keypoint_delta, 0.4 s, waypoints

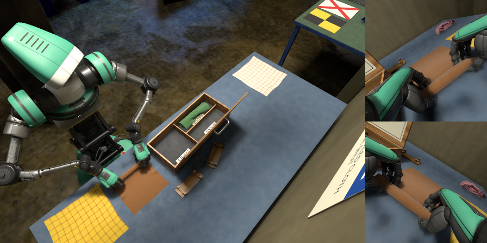R -318 1229 456, 20 97 12, 81 -9 -58, 23, tips 16 25 125, 22 65 126, 4 60 127, -13 54 122, -27 56 110. L -219 1229 552, -12 97 -20, -57 10 82, 25, tips 17 -23 124, 22 -65 126, 4 -62 127, -13 -57 123, -27 -57 110. Base. Camera 2069, 2 82 57, 100 -2 0

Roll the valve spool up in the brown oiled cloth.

R502502499508498496485502514t501526492i499484495m500489496r500500500l500499500 L501502497503498494486503518t501475492i499514495m500510496r500502500l500500500 B500500500
